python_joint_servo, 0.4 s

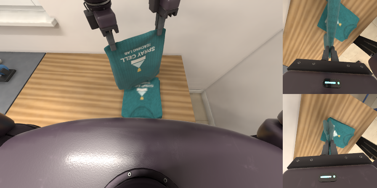R joints 142 3 -132 76 -70 58 35, 532 -52 424, 1 0 -100, -87 -49 -1, 5. L joints 151 26 -123 106 -75 50 99, 434 126 423, 0 0 -100, -87 -48 0, 7. Torso joints 756. Base. Camera 117 3 666, 44 2 -90, 4 -100 0
right.servo_j([2.481, 0.046, -2.296, 1.323, -1.213, 1.020, 0.610])
right.gripper.move(0.005)
left.servo_j([2.633, 0.457, -2.155, 1.848, -1.303, 0.869, 1.734])
left.gripper.move(0.007)
torso.move(0.756)
base.move(0.000, 0.000, 0.000)

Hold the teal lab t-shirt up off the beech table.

right.servo_j([2.456, -0.079, -2.390, 1.178, -1.137, 1.119, 0.414])
right.gripper.move(0.000)
left.servo_j([2.652, 0.468, -2.142, 1.888, -1.293, 0.878, 1.981])
left.gripper.move(0.005)
